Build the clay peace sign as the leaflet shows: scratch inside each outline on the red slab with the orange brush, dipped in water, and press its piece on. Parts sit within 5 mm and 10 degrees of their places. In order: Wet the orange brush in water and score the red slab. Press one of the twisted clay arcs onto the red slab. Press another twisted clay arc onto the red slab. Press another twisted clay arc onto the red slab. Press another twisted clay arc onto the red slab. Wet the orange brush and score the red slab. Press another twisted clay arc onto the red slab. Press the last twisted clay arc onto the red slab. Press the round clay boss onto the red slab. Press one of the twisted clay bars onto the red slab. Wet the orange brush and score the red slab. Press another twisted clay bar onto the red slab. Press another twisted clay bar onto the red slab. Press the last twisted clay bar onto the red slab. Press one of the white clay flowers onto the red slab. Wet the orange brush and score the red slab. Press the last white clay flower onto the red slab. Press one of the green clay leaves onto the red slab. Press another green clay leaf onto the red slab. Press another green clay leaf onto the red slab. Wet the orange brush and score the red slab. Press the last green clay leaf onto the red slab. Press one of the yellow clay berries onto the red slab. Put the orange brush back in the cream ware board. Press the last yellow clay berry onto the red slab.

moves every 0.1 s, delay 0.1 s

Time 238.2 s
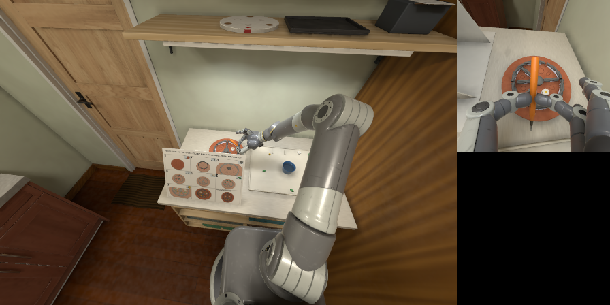C551 R508683415429566523523491597004t500485658i530595676m500512661r470595676e567566333

R444501519502496503500
R446501519502496503500e472518518
R450501518502496503500
R456501515501497503500
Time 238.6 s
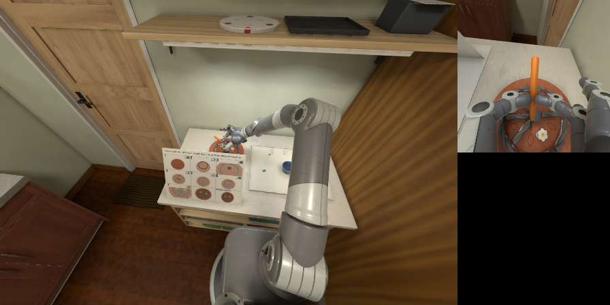C551 R483683423425563519516490598004t500485658i530595676m500512661r470595676e556574341

R469500511501498502500
R482500507501499501500
R493500503
hold
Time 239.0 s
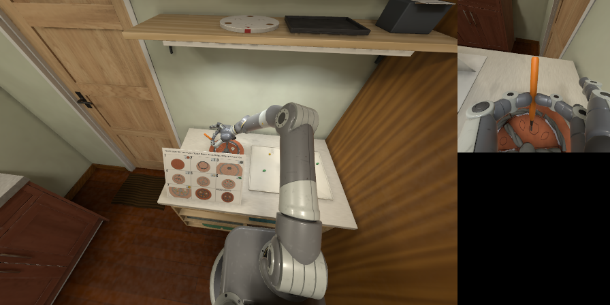C551 R471684427423561517513490599004t500485658i530595676m500512661r470595676e550579344

R501499500
hold
R500500500
hold
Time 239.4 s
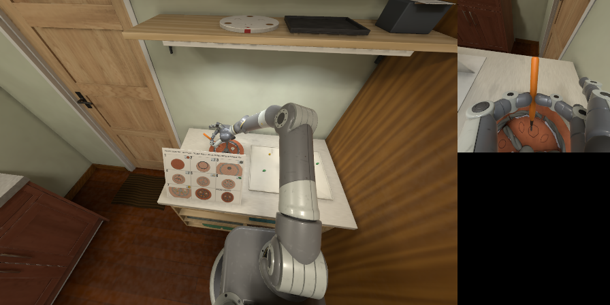C551 R471684428423561517514489598004t500485658i530595676m500512661r470595676e551578344

hold
hold
R499502505
R499506509
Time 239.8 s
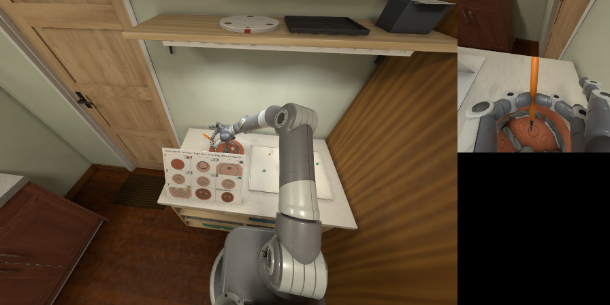C551 R471684428423561518514489598004t500485658i530595676m500512661r470595676e550579345

R499512511
R499516511
R498514507
R499512501
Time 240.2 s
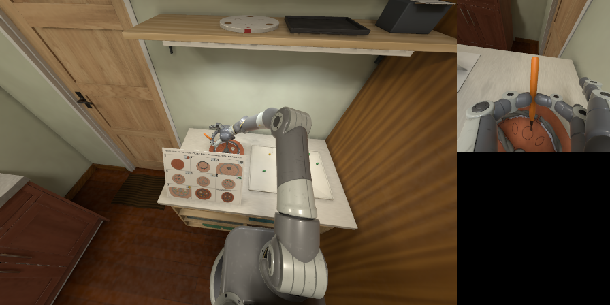C551 R470689432422561517514490599004t500485658i530595676m500512661r470595676e548586347

R500507497
R502503494
R502502492
R502502491
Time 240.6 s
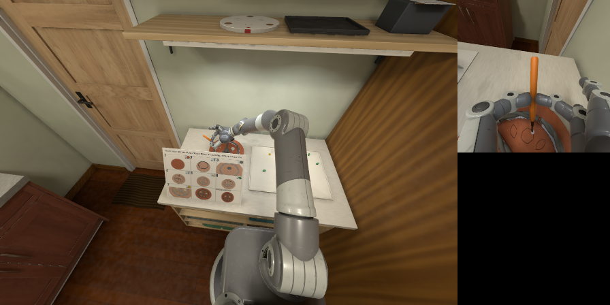C551 R470691431422561518514489598004t500485658i530595676m500512661r470595676e550586347

R501502491
R501500492
R501494495
R502489498t500512493m500480487r500499501
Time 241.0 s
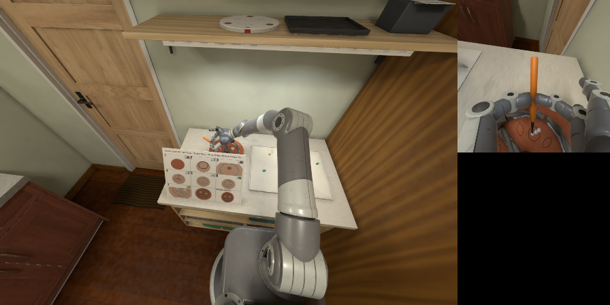C551 R470691428423561518514489598004t500485658i530595676m500512661r470595676e551583346

R506487498
R514489495
R528493492
R540497489
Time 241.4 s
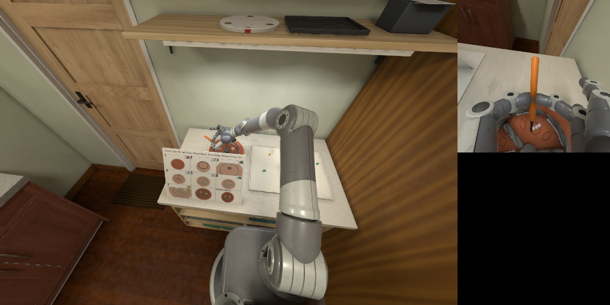C551 R475686426423561518514489598004t500485658i530595676m500512661r470594676e555579343

R544500487
R541501487
R529505490
R518509495
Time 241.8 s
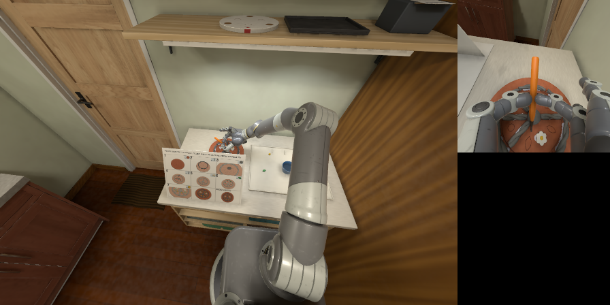C551 R493687421423561518514489598004t500485658i530595676m500512661r470594677e566576340

R508513498
R502513500
R497508500
R494502501
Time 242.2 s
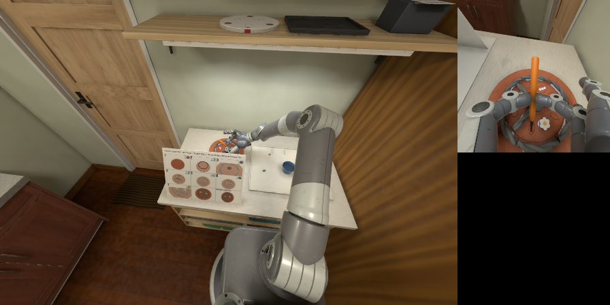C551 R495692420422561517514489598004t500485658i530595676m500512661r470594677e567579341

R492501502
R491500503
R492500503
R494499502
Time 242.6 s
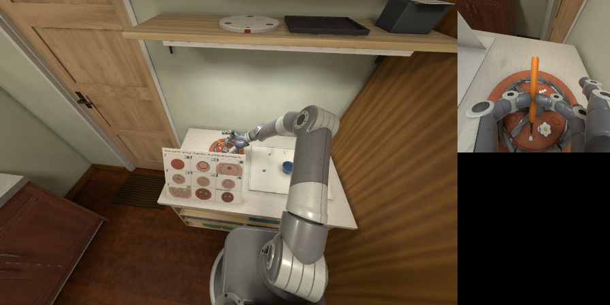C551 R492692421423561517514489598004t500485658i530595676m500512661r470594677e565580342

R496494501
R498488502
R499487507
R499489516
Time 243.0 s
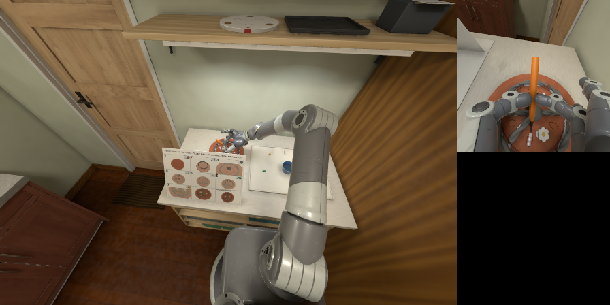C551 R491688422423561518514489598004t500485658i530595676m500512661r470594677e563578341

R498494527
R498499534
R498505529
R499510519
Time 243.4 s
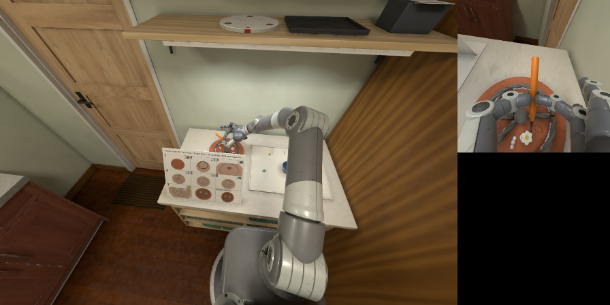C551 R490687434422561517513490599004t500485658i530595676m500512661r470594677e558585346

R500512509
R500512502
R498508498
R497503495
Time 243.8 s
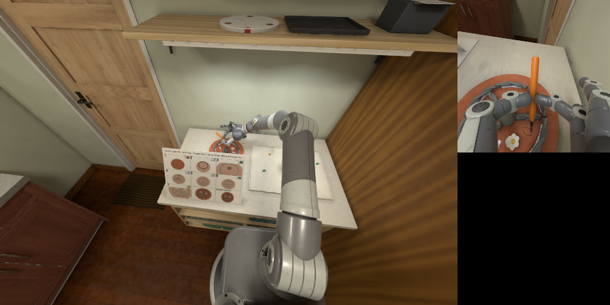C551 R489691437422561517513490599004t500485658i530595676m500512661r470594677e558590348

R497501493
R496501493
R495501493
R495500494
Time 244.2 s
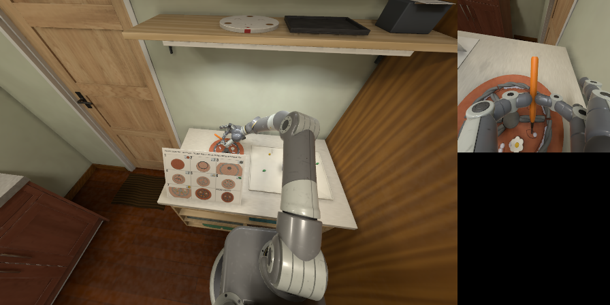C551 R488692435423561518514489598004t500485658i530595676m500512661r470594677e558588347

R497494496
R498489499
R495486501
R489488501
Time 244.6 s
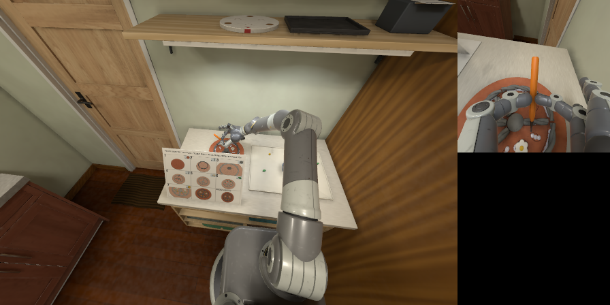C551 R487689433423561518514489598004t500485658i530595676m500512661r470594677e557585346

R480492502
R473498502
R478506502
R487511501e489507504
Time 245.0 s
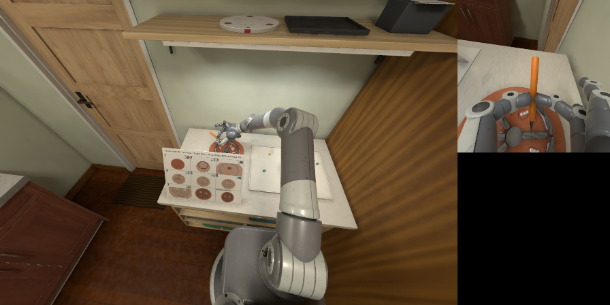C551 R477687434422561517514489599004t500485658i530595676m500512661r470594677e552585347

R495513500e495508504
R498512500t500511494m500479486
R500507503
R499503505
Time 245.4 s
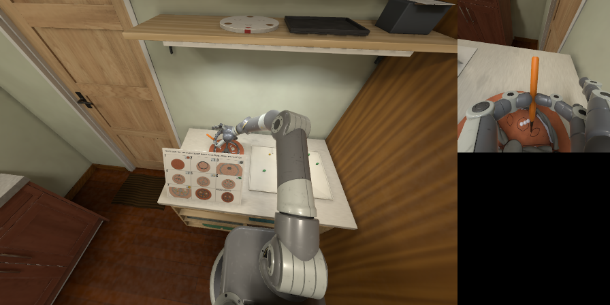C551 R475692435422561517514489598004t500485658i530595676m500512661r470594677e551589348

R498502507
R497501508
R497500508
R497499506
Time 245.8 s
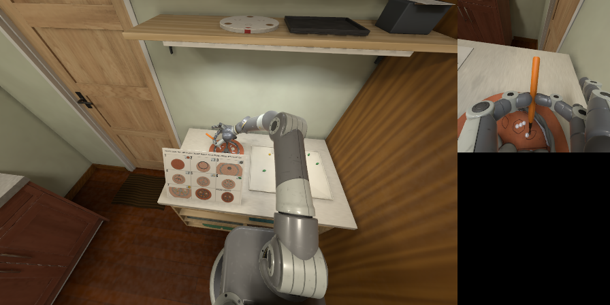C551 R474692437423561517514490598004t500485658i530595676m500512661r470594677e548591349

R498494503
R500487501
R504478501
R509473501
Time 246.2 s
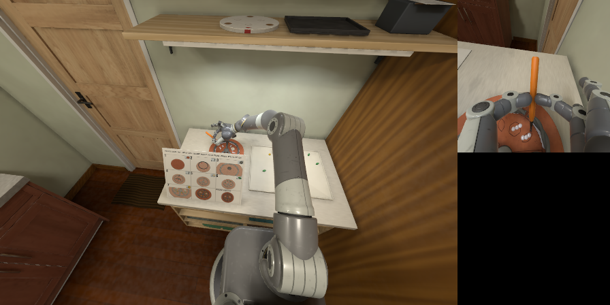C551 R473688439423561517514489598004t500485658i530595676m500512661r470594677e548588348

R512479502
R511487502
R506495502
R502498501
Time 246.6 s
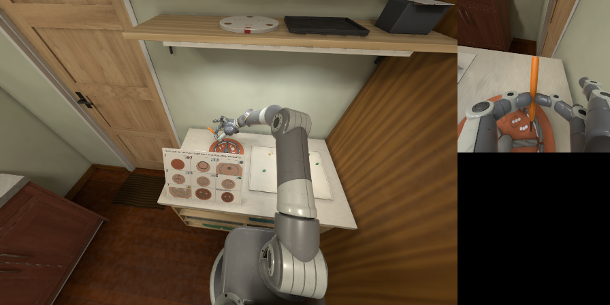C551 R478680440423561518514489598004t500485658i530595676m500512661r470594677e550584347

hold
hold
hold
R507500498500500499500
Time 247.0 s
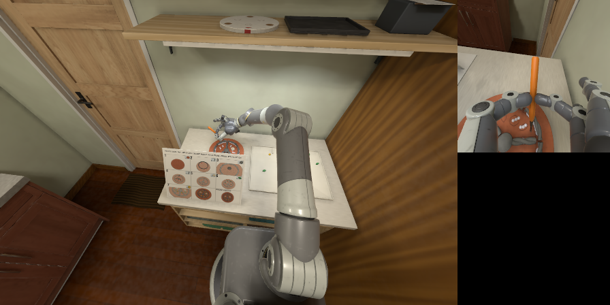C551 R478680440423561518514489598004t500485658i530595676m500512661r470594677e550584347

R515499497500500497500
R529499496499500493500
R541499493499500490500
R550498492499500488500
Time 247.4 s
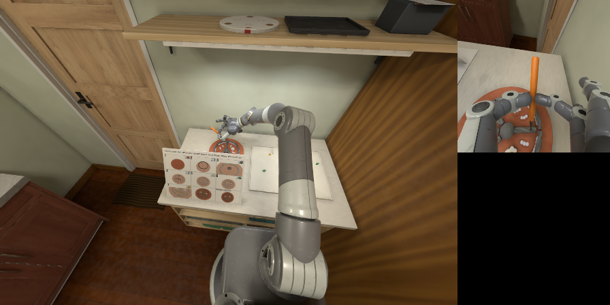C551 R487680438427566517513489599004t500485658i530595676m500512661r470594677e552579344

R556498491498500487500
R557499491498501487500
R557500490498501486500
R558501491497500486500
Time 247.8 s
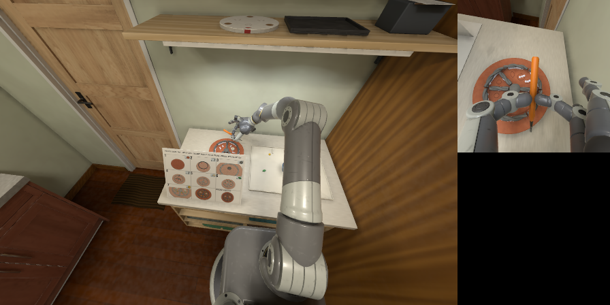C551 R512680434441579517513488599004t500485658i530595676m500512661r470594677e554570339

R557503491497500486500
R557507491497501486500
R557509491497501486500
R556512491497501486500e496500500
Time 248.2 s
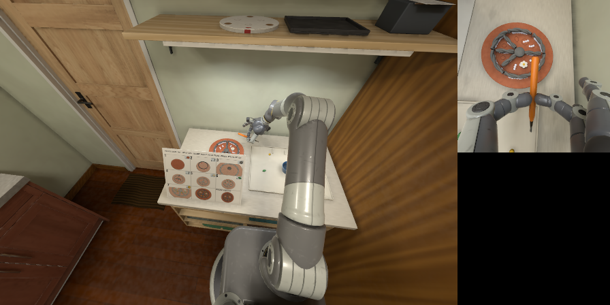C551 R538682430459590514512490599004t500485658i530595676m500512661r470594677e556567337

R555514492497501486500
R554517491497501486500
R555518491497501486500
R555518492497501486500
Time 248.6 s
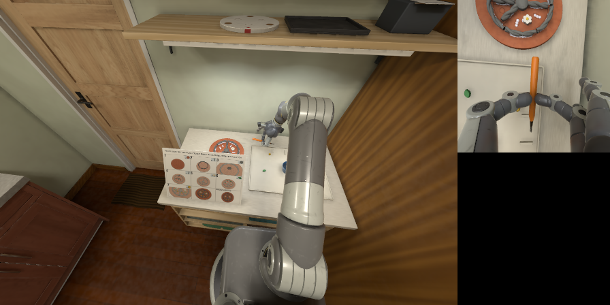C551 R562689425477597511512492599004t500485658i530595676m500512661r470594677e556569338

R553518492497501487500
R548518492497501488500
R543518494498502489500
R528522496498501492500
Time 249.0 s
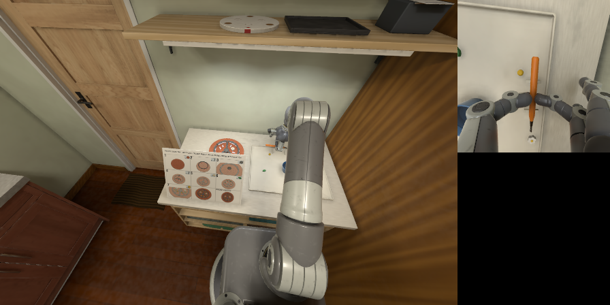C551 R585697422495600506512494599004t500485658i530595676m500512661r470594677e557575341

R512524498
R503521499
R501514499t500509496m500484490
R500506500t500503499m500494497
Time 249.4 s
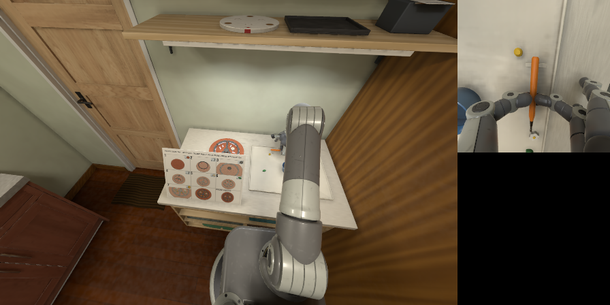C551 R591706421500600505513495599004t500485658i530595676m500512661r470594677e558580344

Rt500499500m500501500
Rt500498500m500502500
Rt500496500m500504500
Rt500495500m500505500
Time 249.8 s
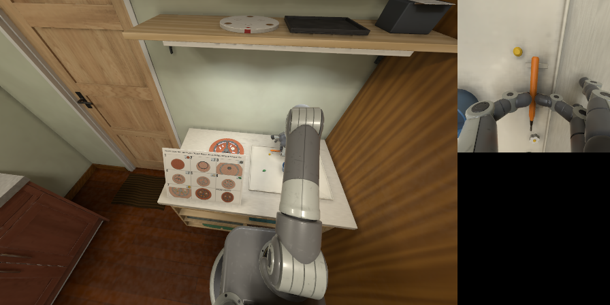C551 R591706421500600505513495599006t500483658i530595676m500513661r470594677e558580344

Rt500493500i500514492m500508500r500515492
Rt500496500i500520489m500505500r500520489
Rt500498500i500523486r500524485
Ri500517488r500516489
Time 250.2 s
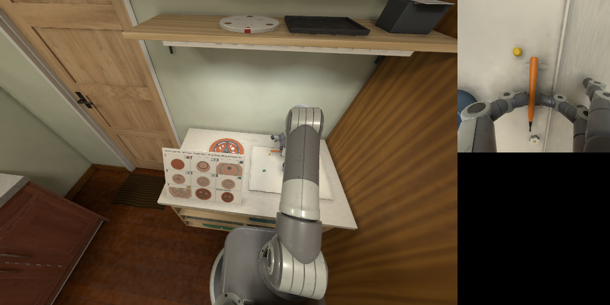C551 R591707421500600505512495599019t500478658i530610669m500520661r470609669e558580344

Ri500511491r500511491
Rr500506494
Rr500504496
Ri500502498
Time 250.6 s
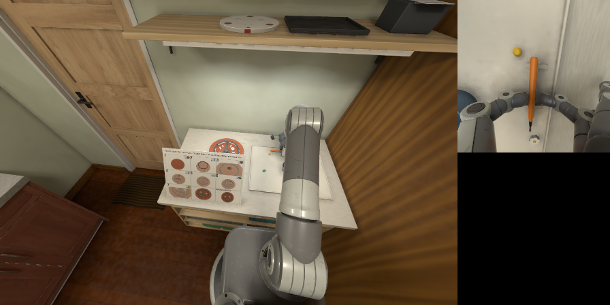C551 R591707421500600505512495599019t500478658i530623658m500520661r470622659e558580344

hold
hold
R500494500
R501487500t500496500m500504500
